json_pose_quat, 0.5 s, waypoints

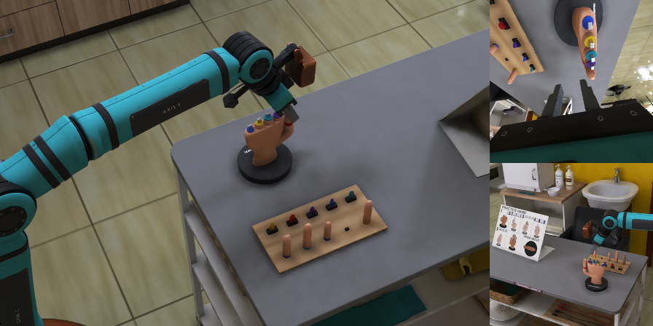R 712 336 202, 40 16 -90, -39 92 0, 33. Camera 502 -905 1480, 6 65 -75, 99 -13 -4
{"arm": {"position": [0.712, 0.336, 0.202], "rotation": [0.218, -0.192, 0.956, 0.042], "gripper": 0.033}}

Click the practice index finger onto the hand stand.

{"arm": {"position": [0.677, 0.137, 0.146], "rotation": [0.212, -0.158, 0.964, 0.033]}}
